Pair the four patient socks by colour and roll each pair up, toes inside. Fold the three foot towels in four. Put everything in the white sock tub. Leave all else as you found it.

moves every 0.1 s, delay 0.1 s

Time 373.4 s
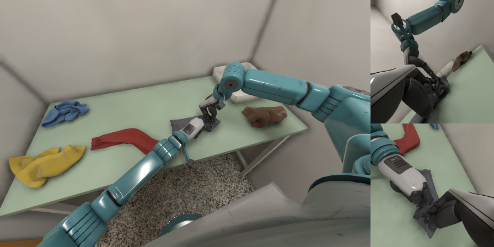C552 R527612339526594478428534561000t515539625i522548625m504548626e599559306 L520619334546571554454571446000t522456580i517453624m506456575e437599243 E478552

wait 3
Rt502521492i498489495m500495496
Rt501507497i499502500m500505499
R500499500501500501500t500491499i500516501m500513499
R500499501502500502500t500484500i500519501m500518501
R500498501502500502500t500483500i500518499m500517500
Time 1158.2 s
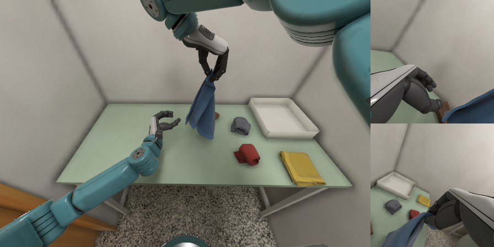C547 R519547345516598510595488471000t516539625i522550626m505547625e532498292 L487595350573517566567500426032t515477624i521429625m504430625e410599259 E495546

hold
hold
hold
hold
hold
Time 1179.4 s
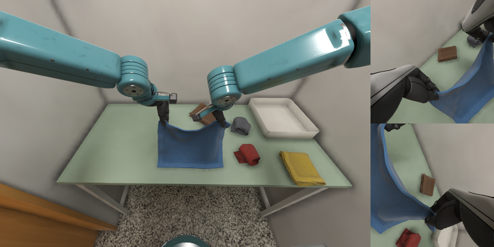C546 R534590334539591490490516598000t515539624i522550625m505547625e580508296 L481588334507598483489484402000t512458625i521451625m502449626e418506284 E495546

R500500511 L499500511
R500500505501500501500 L500500506501500500500
hold
R500500500 L500500500
hold
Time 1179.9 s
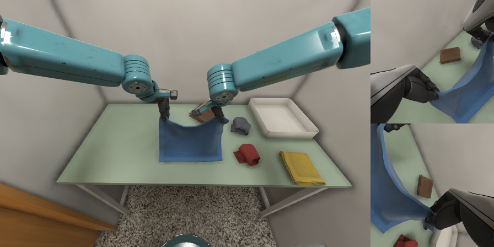C546 R534591339539592491490514599000t515539624i522549625m505547625e580509296 L481589339507599485490486402000t512458625i521451625m502449626e418509286 E495546

hold
hold
hold
hold
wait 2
R500502503 L500502503
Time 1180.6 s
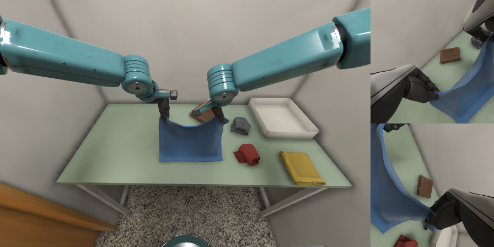C546 R534591339539592491490514599000t515539624i522549625m505547625e580509296 L481589339507599485490486402000t512458625i521451625m502449626e418509286 E495546

R500504506501500500500e501510504 L500505506501500500500
R501508510502500500500e504517506 L500509509502500500500
R502511513503500500500 L499511512503500500500
R501513514503499500500 L499513515504500499500
R500515515504499500500 L499515516504500499500e501517507
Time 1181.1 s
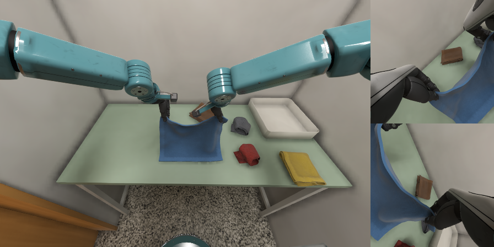C546 R535594344538592494490511599000t515539624i522549625m505547625e581514298 L481593344507599488490489401000t512458625i521451625m502449626e419512287 E495546

R500516516505500500500 L499517515504500499500e498523508
R501516516505500501500e499517506 L499516516505500500500
R501515515505500501500e503521505 L499516515506500500500e503508503
R501517514505500501500e503514503 L500518514506500499500e504515505
R501517514506500500500e498515504 L500517514506500499500
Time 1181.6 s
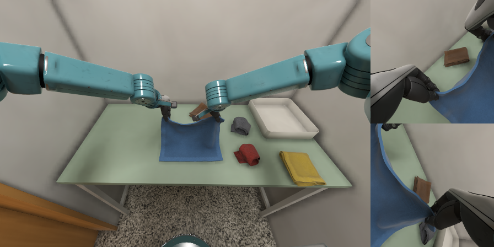C546 R535603352538593502490503599000t515539624i522549625m505547625e580522301 L481601352508600497489498401000t512458625i521451625m502449626e420520291 E495546

R499517514507500500500 L499518514506500499500
R500517512506500501500e500522504 L500517513506500500500
R501515511506499501500e503521502 L501515511506500500500
R501512508505500500500e503517501 L501511507505500499500
R500508505504500500500e500510501 L499508505503500499500
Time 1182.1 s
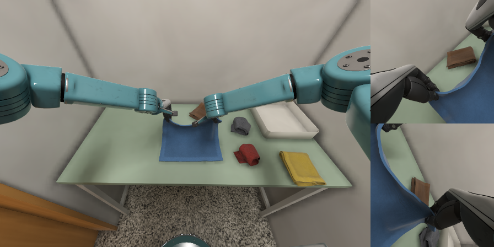C546 R535611359537592511489492599000t515539624i522549625m505547625e579532303 L481610359509599507489508401000t512458625i521451625m502449626e421529293 E495546

R499504502e498503501 L498505503502499500500
R500501501
hold
hold
hold
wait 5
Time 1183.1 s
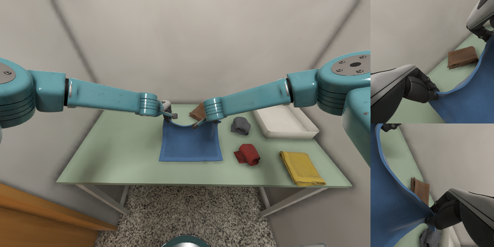C546 R535613360537592514489489599000t515539624i522549625m505547625e579534303 L480612360509599510490511401000t512458625i521451625m502449626e421531293 E495546

R500501498502500501500 L499501498501500500500
R500502495503500501500 L498502495503500499500
R501503491505500501500 L497504490506500499500
R501504488507500502500 L496505487508501499500
R501506485509500503500 L496506485509501499500
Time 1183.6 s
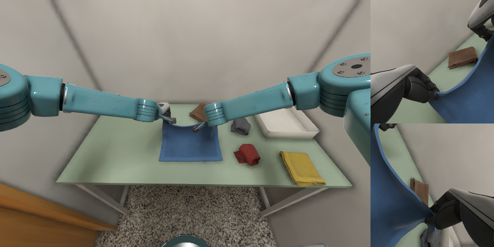C546 R535613358535592519490484598000t515539624i522549625m505547625e580535303 L479613357510598515490516402000t512458625i521451625m502448626e418533293 E495546

R500507483509500503500e509514498 L496507484509500499500t507465483e486513496
R500508483509500502500e510520497 L497508483509500499500e488514496
R501508484510500502500 L497509483509500499500e487517495
R501509484510499502500 L497510483509500499500e489519495
R501510483509499502500 L497511482509500499500i497521489e490520495
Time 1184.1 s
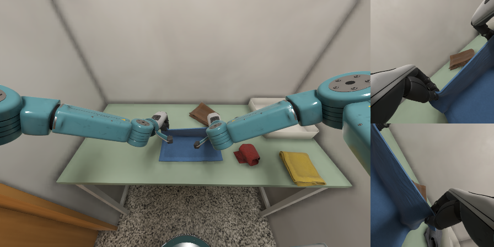C546 R535617350531589535490467594000t515539625i522549625m505547625e584542302 L478617349512594531490533406000t512458625i521450625m502448626e410540290 E495546

R500510483509499502500e504521497 L497511482509500499500e493520495
R501511483508500503500e506526495 L498512482509500499500e495520496
R501511484508500502500e504524495 L498511484509500499500
R501510486507500501500e503522495 L499510485507500499500e495523494
R500508489505499501500e503519495 L499508488505500499500e494521493
